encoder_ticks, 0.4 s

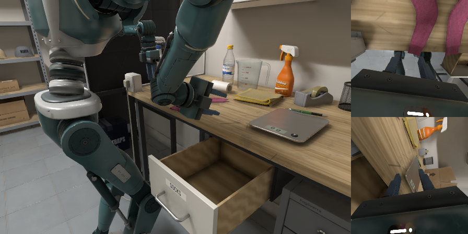R joints -7 90 -70 138 -61 -70 43, 296 -345 889, 93 -6 -37, 36 -11 93, 48. L joints 74 33 -93 126 -109 86 -96, 319 70 901, 3 -5 -100, -16 -99 5, 48. Torso joints 421. Base. Camera -185 -761 1105, 56 74 -38, 79 -61 -3
1965,3075,1253,3613,1353,1247,2536,48,2894,2426,993,3480,804,3022,956,48,421,0,0,2048

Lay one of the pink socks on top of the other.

2154,2929,1414,3607,1763,1339,2227,48,2884,2428,986,3452,789,2988,888,48,421,0,0,2048
